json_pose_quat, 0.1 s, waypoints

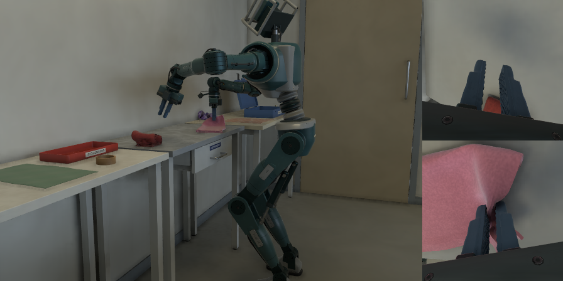R 421 -175 833, 0 2 -100, 29 -96 -2, 9. L 458 352 901, 43 -1 -90, -90 1 -43, 18. Base. Camera -431 1903 1048, 38 -91 -15, -92 -39 0
{"right": {"position": [0.421, -0.175, 0.833], "rotation": [0.008, -0.989, -0.145, 0.001], "gripper": 0.009}, "left": {"position": [0.458, 0.352, 0.901], "rotation": [0.154, -0.687, 0.693, -0.157], "gripper": 0.018}, "base": [0.000, 0.000, 0.000]}

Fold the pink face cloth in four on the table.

{"right": {"position": [0.407, -0.130, 0.872], "rotation": [-0.017, -0.989, -0.145, -0.002], "gripper": 0.006}, "left": {"position": [0.459, 0.353, 0.901], "rotation": [0.155, -0.688, 0.691, -0.158]}, "base": [0.000, -0.001, 0.000]}
